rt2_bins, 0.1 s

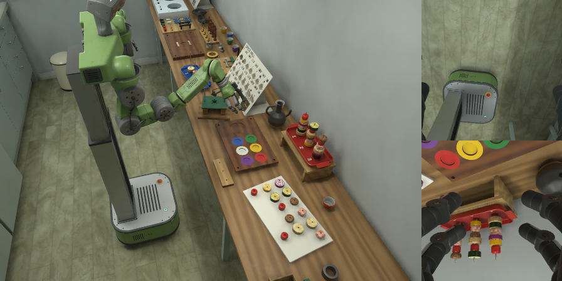R 606 -188 1121, 52 -25 -82, 44 90 0, 56, tips 18 -36 147, 18 36 147, -18 36 147, -18 -36 146. L 95 748 1010, 0 0 -100, 100 10 0, 126, tips 18 74 147, 18 -74 147, -18 -74 147, -18 74 147. Base. Camera 112 -1365 2141, 19 68 -71, 96 -28 0

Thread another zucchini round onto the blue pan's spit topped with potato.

0 128 128 128 128 128 128 142 128 128 128 128 128 128 128 128 128 128 128 128 128 128 128 128 128 128 0 128 128 128 128 128 128 128 128 128 128 128 128 128 107 128
